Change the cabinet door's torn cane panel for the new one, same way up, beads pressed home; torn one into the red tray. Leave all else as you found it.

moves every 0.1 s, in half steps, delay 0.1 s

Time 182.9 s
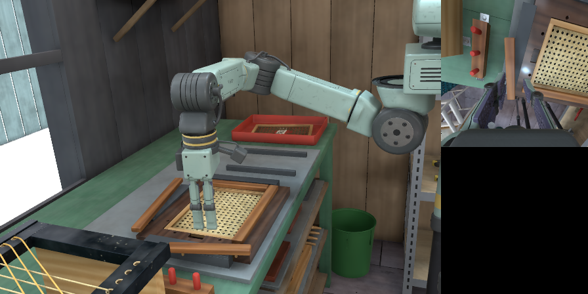C518 R488594431500600501518499598035e523540515

R497500495
hold
hold
R501512502
R501524502
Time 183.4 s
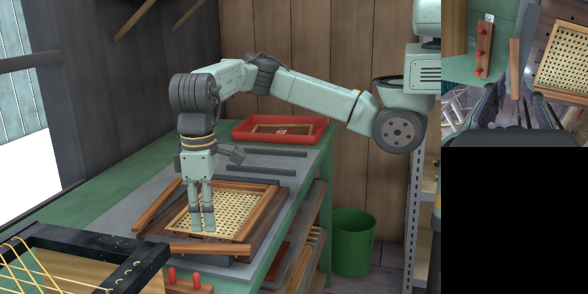C518 R488594430500600500518500598034e522541513

R500540500
R497550499
R500546500500498500500
R500532500
R500524500
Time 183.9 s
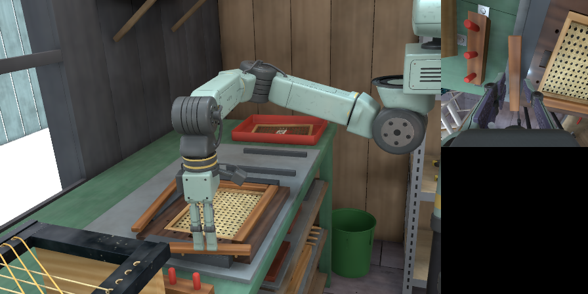C518 R488605430500600500517500599034e521545514

R500520500
R500512500
hold
hold
R500500500500500500466
hold
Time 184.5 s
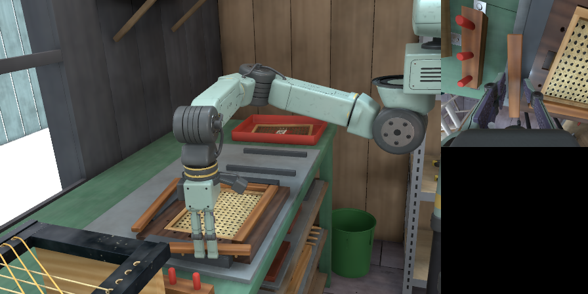C518 R488609430500600500517500599034e520547514

hold
hold
hold
hold
R500496500
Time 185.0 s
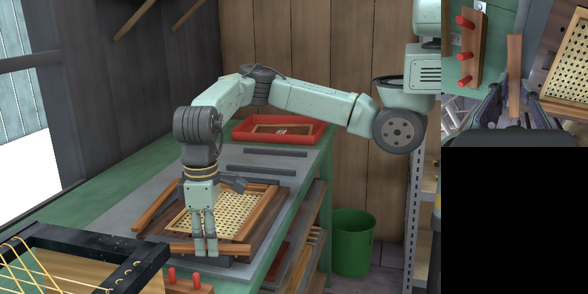C518 R488609430500600500517500599024e520547514

R500486500
R499476503
R494470514501506502500
R489474531500512500500
R482486548500516500500
